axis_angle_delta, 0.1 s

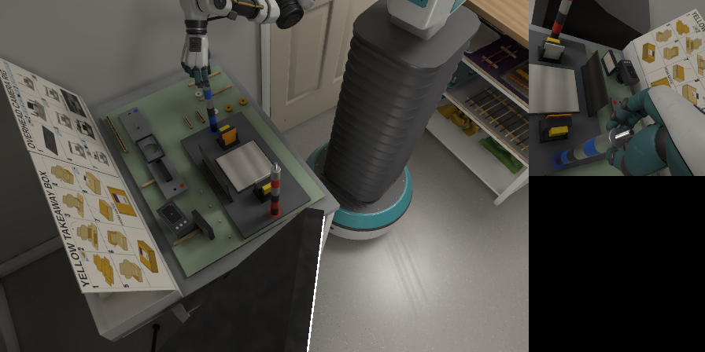R 576 -354 1070, 0 0 -100, 78 63 0, 15, tips 10 32 123, 24 62 125, 5 62 125, -10 41 57, -22 41 52. Base. Camera 1094 392 1948, -38 -37 -85, -69 73 -1

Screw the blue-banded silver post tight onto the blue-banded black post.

position: 0.1 0.0 0.0; rotation: 0.00 -0.02 -1.00 9.9; gripper: 0.0; thumb: 1.0 3.2 -1.4; index: -0.3 -1.4 -0.5; middle: 0.0 -1.4 -0.7; ring: 0.0 0.0 0.0; little: 0.0 0.1 -0.1
base: 0.0 0.0 0.0
